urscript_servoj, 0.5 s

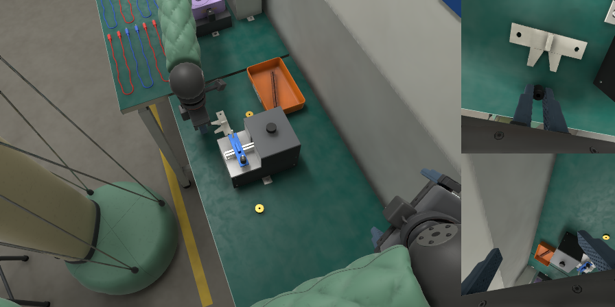R joints 38 29 -18 88 66 -91 66, 898 -268 329, 22 56 -80, -61 -56 -56, 110. L joints 62 40 -108 114 -128 68 -79, 533 111 30, 0 0 -100, 28 -96 0, 15. Torso joints 916. Base. Camera 666 -416 836, -6 47 -88, 99 -6 -10
servoj([0.6612, 0.4979, -0.3099, 1.5359, 1.1478, -1.5950, 1.1500]) # right
rq_move(0) # right
servoj([1.0741, 0.6987, -1.8814, 1.9826, -2.2293, 1.1897, -1.3810]) # left
rq_move(221) # left
set_torso([0.916])
set_base([0.000, 0.000, 0.0000])

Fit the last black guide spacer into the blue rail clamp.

servoj([1.1873, 0.6634, -1.8208, 2.0236, -2.0856, 1.2853, -1.3841]) # left
rq_move(255) # left
set_base([0.000, 0.000, -0.0001])
